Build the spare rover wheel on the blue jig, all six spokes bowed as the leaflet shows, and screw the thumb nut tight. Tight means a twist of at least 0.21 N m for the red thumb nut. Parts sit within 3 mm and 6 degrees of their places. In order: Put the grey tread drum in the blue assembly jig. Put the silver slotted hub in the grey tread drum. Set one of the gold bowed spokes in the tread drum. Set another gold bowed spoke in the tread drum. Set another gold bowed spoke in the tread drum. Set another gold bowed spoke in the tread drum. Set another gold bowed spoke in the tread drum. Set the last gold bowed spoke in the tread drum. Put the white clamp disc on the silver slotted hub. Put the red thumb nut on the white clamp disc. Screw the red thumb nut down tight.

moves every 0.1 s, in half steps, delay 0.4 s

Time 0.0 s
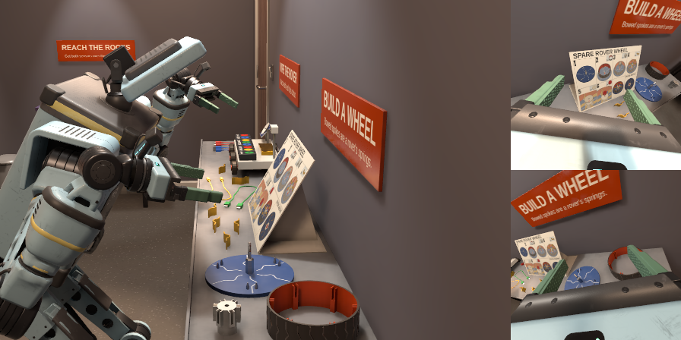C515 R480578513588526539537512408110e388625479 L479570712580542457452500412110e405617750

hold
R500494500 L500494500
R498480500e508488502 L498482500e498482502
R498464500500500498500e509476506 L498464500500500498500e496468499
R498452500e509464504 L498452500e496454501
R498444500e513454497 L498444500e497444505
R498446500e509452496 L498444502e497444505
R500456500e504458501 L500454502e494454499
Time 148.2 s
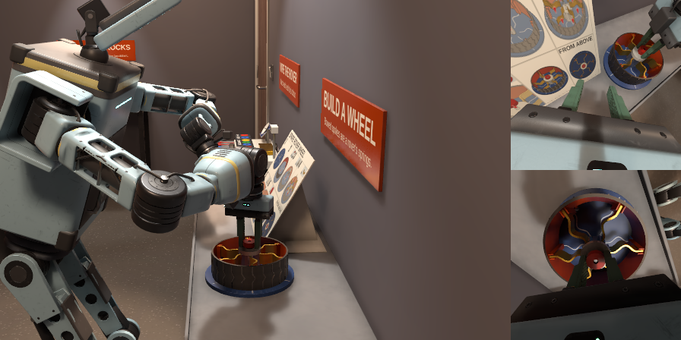C515 R497635573501600501403501526032e455583507 L488618627554571454436500424044e453570728

R500500500500450500500e505484497
R500498500500410500500
R500498500500394500500
R500500502500392500500
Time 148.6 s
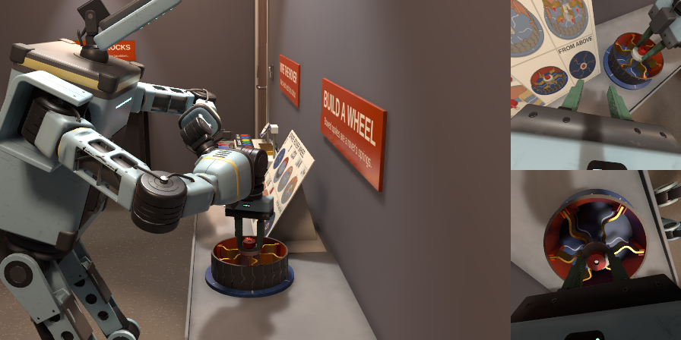C515 R497636572501600501403501525040e455583507 L488618627554571454436500424044e453570728

R500500500500390500500
R500500500500390500500
R500500500500392500500
R500500500500392500500e505480497
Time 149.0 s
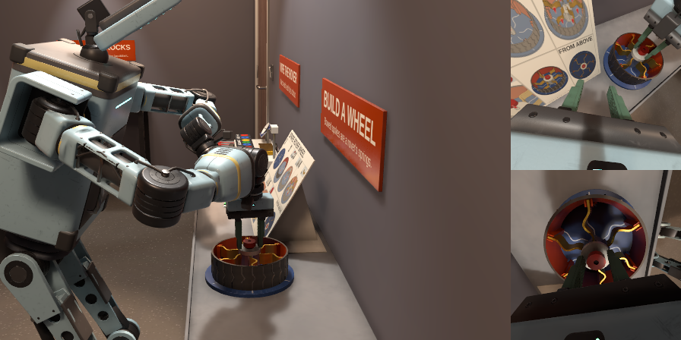C515 R497635572501600501408501461041e456579506 L488618627554571454436500424044e453570728

R500500500500390500500
R500500500500390500500
R500500500500392500500
R500500500502392500500
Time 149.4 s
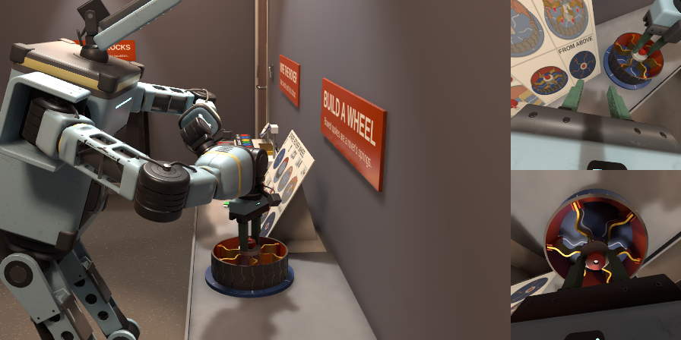C515 R497635572501600501466501406041e457576506 L488618627554571454436500424044e453570728

R500500500502390500500
R500498500500390498500e505482497
R500500500500390498500
R500500500500392500500
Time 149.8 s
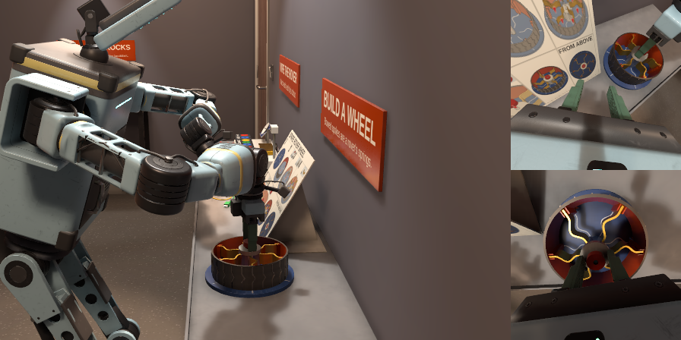C515 R497636572500600501555500416041e457573505 L488618627554571454436500424044e453570728

R500500500500392500500
R500500500500390500500
R500500500500390500500
R500500500500392500500e504484501
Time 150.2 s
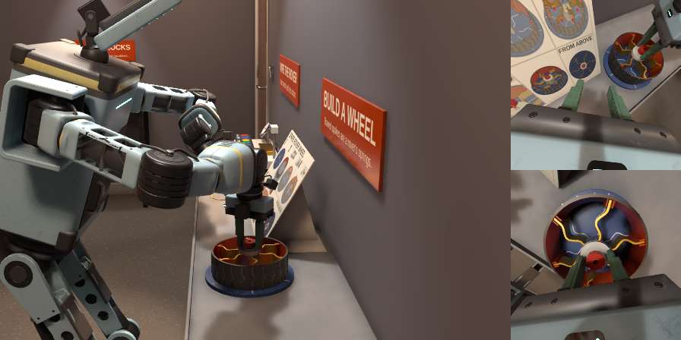C515 R497635572501600501599499483041e458570505 L488618627554571454436500424044e453570728

R500500500500392500500
R500498500500390500500
R500500502500390500500
R500500502500392500500
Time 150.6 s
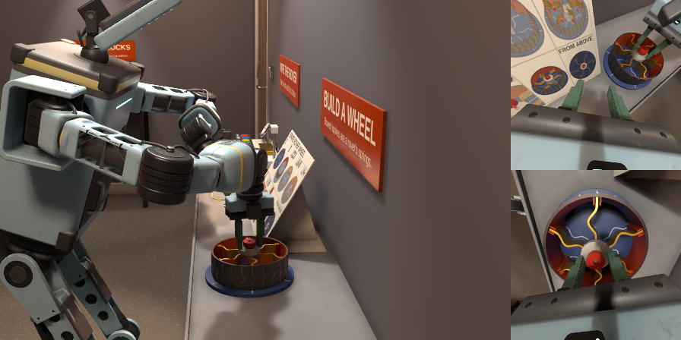C515 R497636572501600501579499561041e459568505 L488618627554571454436500424044e453570728

R500500500500392500500
R500500498500390500500e502486500
R500500498500390500500
R500500500500402500500
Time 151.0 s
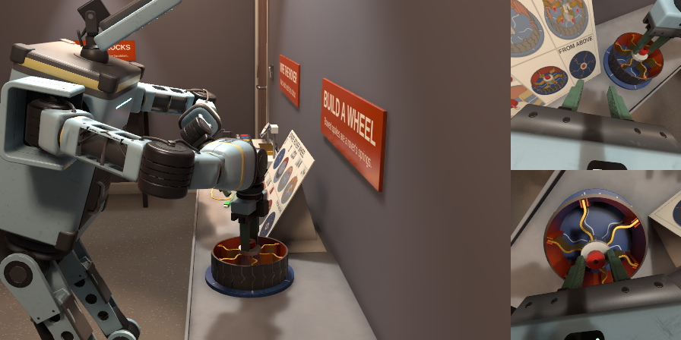C515 R497635573501600501509499600041e459566505 L488618627554571454436500424044e453570728

R500500502500442500500
R500500500500480500500
R500500500
R500500500500500500460
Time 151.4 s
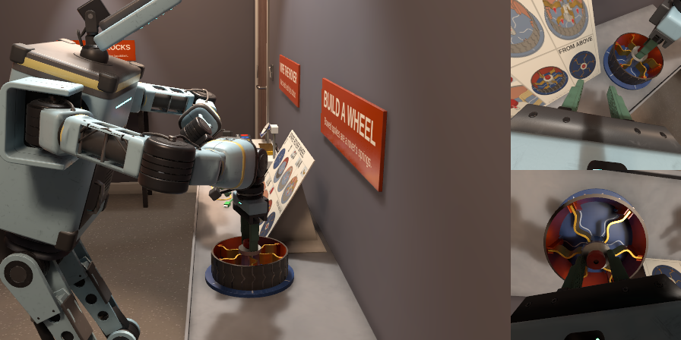C515 R497635572501600501442500581041e460564505 L488618627554571454436500424044e453570728

hold
hold
hold
hold
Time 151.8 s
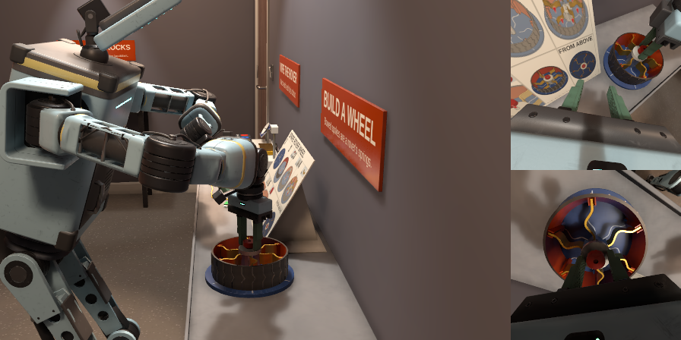C515 R497635572501600501429500570040e460564505 L488618627554571454436500424044e453570728

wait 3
R500500500500512500500
R500500500500552500500
R500500500500590500500
R500500500500608500500
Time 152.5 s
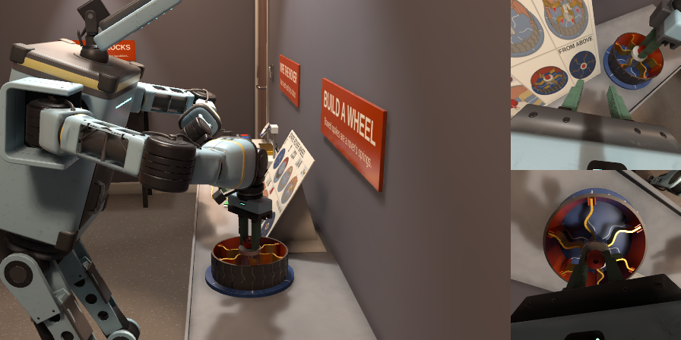C515 R497635572501600501429500570030e460564505 L488618627554571454436500424044e453570728

R500500500500612500500e498504500
R500500500500612500500
R500500500500610502500
R500500500500610502500
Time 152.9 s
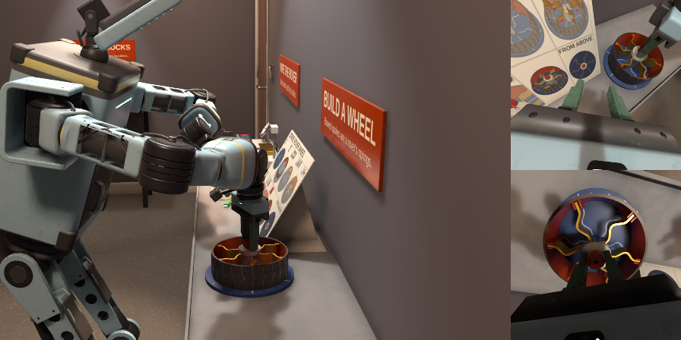C515 R497635572501600501478499598030e459566505 L488618627554571454436500424044e453570728

R500500502500612500500
R500500502500612500500
R500502502500610500500
R500502502500610500500e500506500
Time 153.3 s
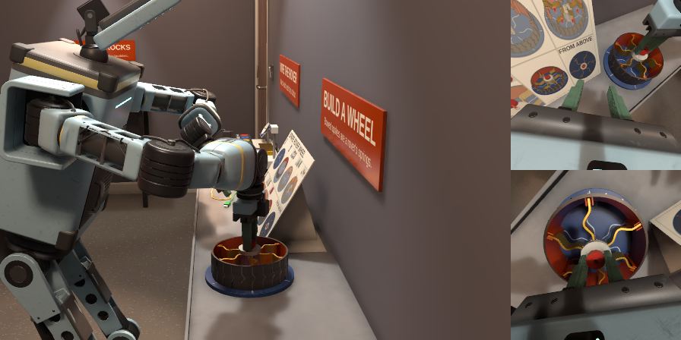C515 R497635572500600501558499582030e459567505 L488618627554571454436500424044e453570728

R500502502500612500500
R500502502500612500500
R502502502500612502500
R502502502500612502500
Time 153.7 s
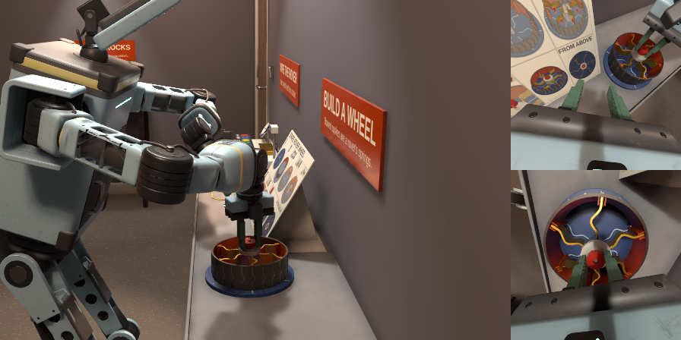C515 R497635572501600501599499512030e458570505 L488618627554571454436500424044e453570728

R502502500500606500500
R502502500500592500500
R502502500500578500500
R502502500500572500500
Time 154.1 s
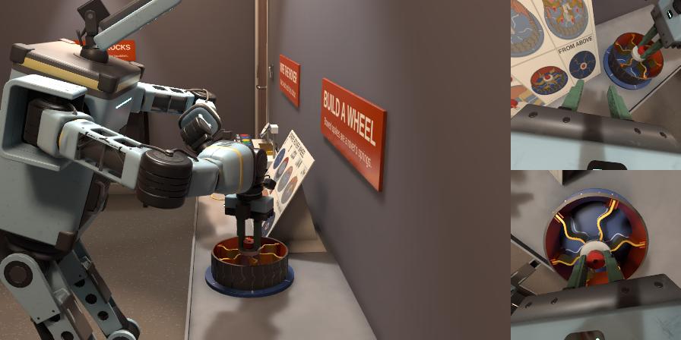C515 R497635572501600500581500442030e458572505 L488618627554571454436500424044e453570728

R502502500500572500500
R502502500500572500500e498502500
R502502498500570500500
R502502498500570500500
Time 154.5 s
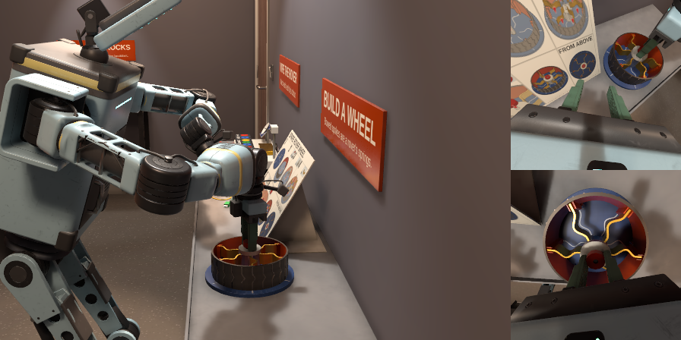C515 R497635572501600500528500404030e457575505 L488618627554571454436500424044e453570728

R500502498500566500500
R500502500500550500500
R500502500500534500500
R500500500500484500500
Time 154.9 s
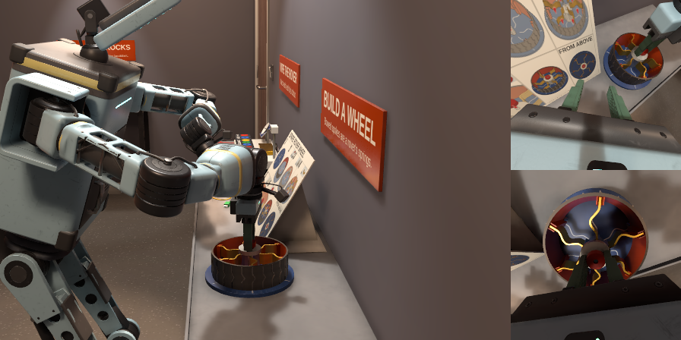C515 R497635572501600501475501403029e457576505 L488618627554570454436500423044e453570728

hold
hold
hold
hold
